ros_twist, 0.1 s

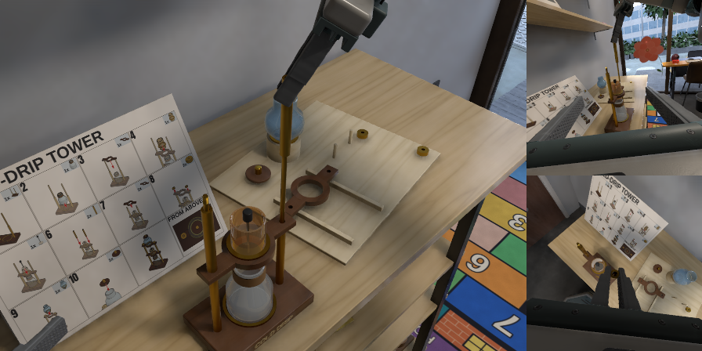R 531 -7 1232, 40 21 -89, 45 -89 -1, 14. L 484 358 1112, 19 -98 -10, -98 -19 0, 128. Camera 189 480 1611, 46 -59 -67, -78 -62 1

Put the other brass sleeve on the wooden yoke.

right_twist: {linear: {x: 0.000, y: 0.000, z: -0.012}, angular: {x: 0.00, y: 0.00, z: 0.00}}
right_gripper: {position: 0.000}
left_twist: {linear: {x: 0.000, y: 0.000, z: 0.000}, angular: {x: 0.00, y: 0.00, z: 0.00}}
left_gripper: {position: 0.128}
